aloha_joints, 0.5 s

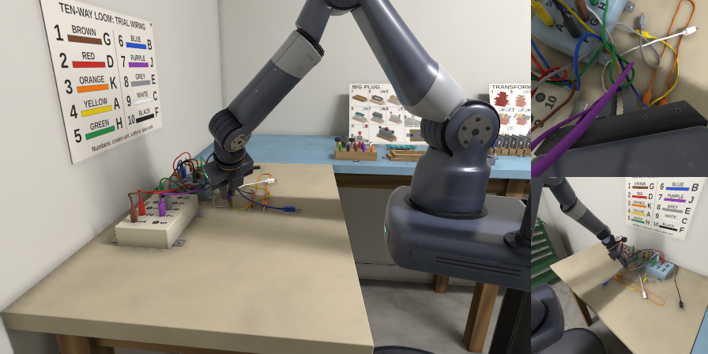R joints -21 49 87 -49 47 91, 563 60 41, 30 -48 -83, -61 -76 22, 12. Torso joints 535. Base. Camera 193 771 349, 33 -89 -32, -94 -35 -1
[-0.364, 0.861, 1.521, -0.848, 0.827, 1.583, 0.11, 0.535, 0.000, 0.000, 0.000]

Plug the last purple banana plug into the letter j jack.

[-0.349, 0.819, 1.534, -0.842, 0.800, 1.568, 0.00, 0.534, 0.000, 0.000, 0.000]
